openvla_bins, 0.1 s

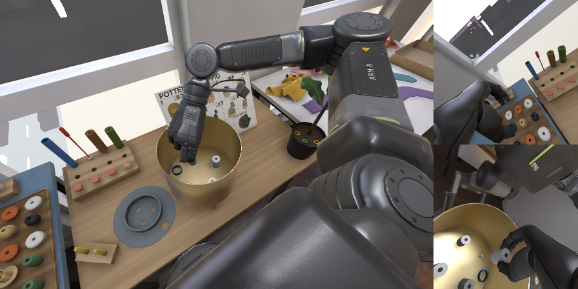R -74 19 489, -24 56 79, -12 79 -60, 18, tips 14 31 124, 23 65 125, 6 63 124, -10 43 56, -22 41 51. L -551 106 354, -1 61 79, 58 65 -49, 46, tips 15 -17 124, 24 -77 126, 7 -77 126, -10 -40 66, -22 -39 59. Base. Head -36 52. Camera 678, 2 -60 -80

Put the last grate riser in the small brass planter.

124 139 137 129 122 118 9 128 128 128 128 128 128 128 128 128 128 128 128 128 128 128 127 128 128 128 128 128 120 128 128 128 128 128 128 128 128 128 128 128 128 128 128 128 128 128 128 128 128
